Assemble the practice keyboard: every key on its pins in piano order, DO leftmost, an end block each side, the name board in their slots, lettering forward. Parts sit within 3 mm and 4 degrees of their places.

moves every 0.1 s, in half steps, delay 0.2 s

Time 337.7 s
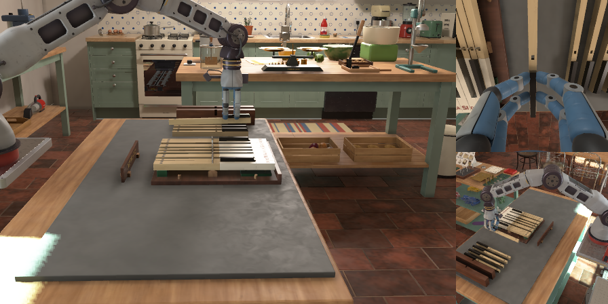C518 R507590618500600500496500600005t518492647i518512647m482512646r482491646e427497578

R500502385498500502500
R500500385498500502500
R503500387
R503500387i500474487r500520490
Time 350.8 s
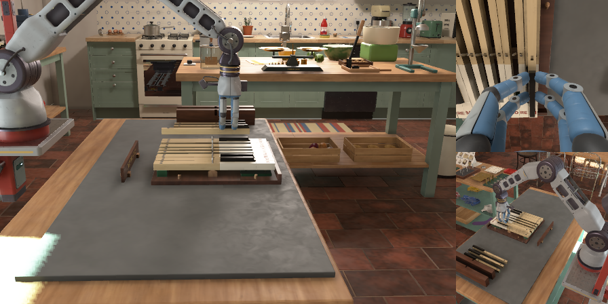C518 R504591591499600501494499600004t518490646i518511646m482510646r482490646e424481595

R500502488498500500500
R500500500
hold
hold
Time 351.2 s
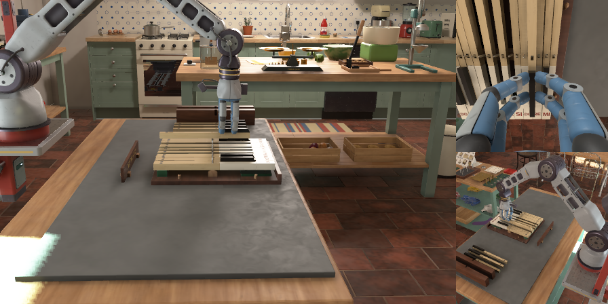C518 R504592585499600500494500600004t518490646i518511646m482510646r482490646e424482591

hold
R502500500500500502500
R504502497501502504500
R504506497499502504500
R500510500499500504500
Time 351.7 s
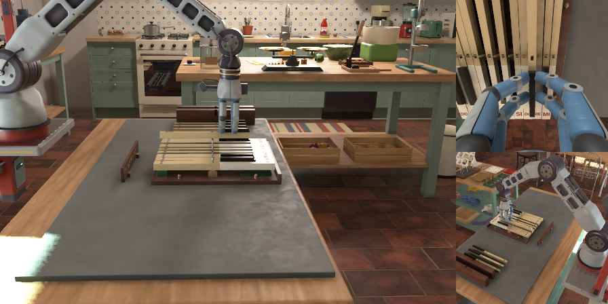C518 R504592585498600500494500600004t518490646i518511646m482510646r482490646e424482591

R500514502501500504500
R502516500501500504500
R502518500501500504500
R500518500
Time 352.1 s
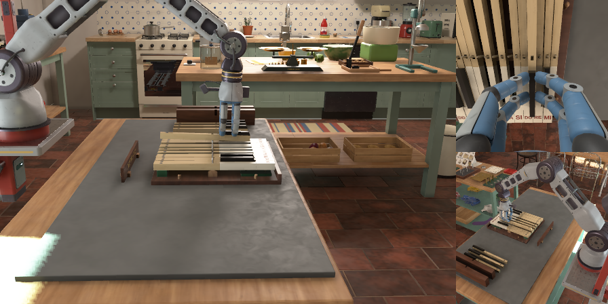C518 R504594585495600500495500600004t518490646i518511646m482510646r482490646e426484591

R498518500500500498500
R498516500499500496500
R498510500499500494500
R498504500501500494500
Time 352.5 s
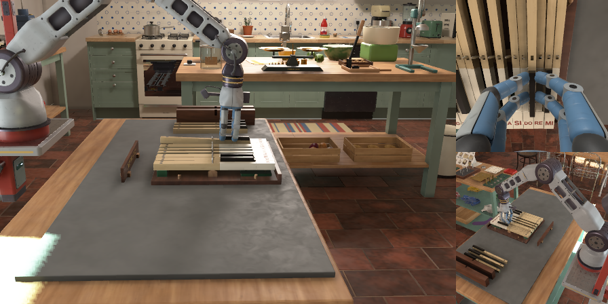C518 R504598585495600500495500600004t518490646i518511646m482510646r482490646e428486591

hold
hold
R500500500
hold
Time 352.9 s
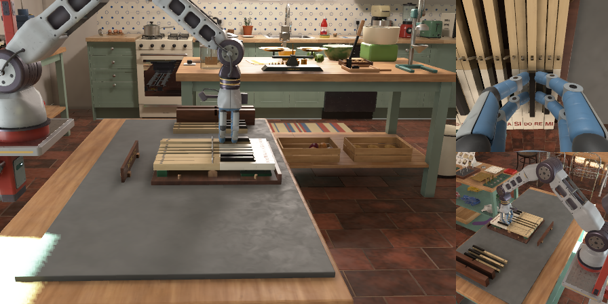C518 R504599585498600500494500600004t518490646i518511646m482510646r482490646e427485591

Rt500511495i500483493m500483492r500516493
Rt500504499i500494498m500494498r500506498
Rt500499500i500501500m500501500r500499500
hold
Rt500500499
Rt500499500i500500499m500500499r500499500
Rt500497500i500503500m500502500r500497500
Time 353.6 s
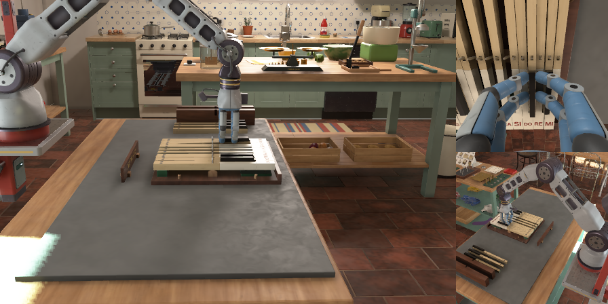C518 R504599585498600500495500600008t518489647i518513647m482512647r482488646e427485591

Rt500496500i500504500m500503500r500497500
Ri500503500m500503500
Ri500501500
Ri500499500
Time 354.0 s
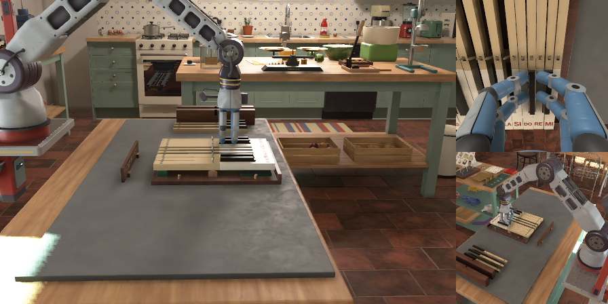C518 R504599585498600500495500600013t518486647i518515646m482514647r482486646e427485591

Rm500502500
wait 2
R500484512m500502501
R500470530
R502476560m500501501
R504494586500502498500i500501500
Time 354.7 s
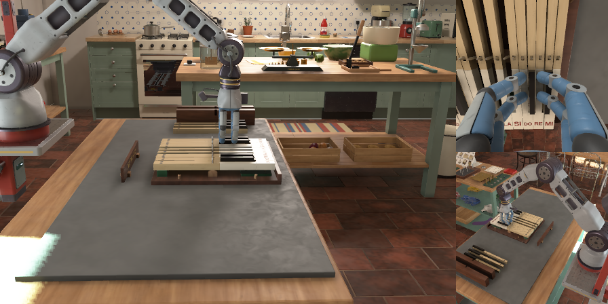C518 R504598585498600500495500600015t518484647i518515646m482516646r482484646e426485591

R502502601m500499500
R500500603
R502502601500502500500
R502504603
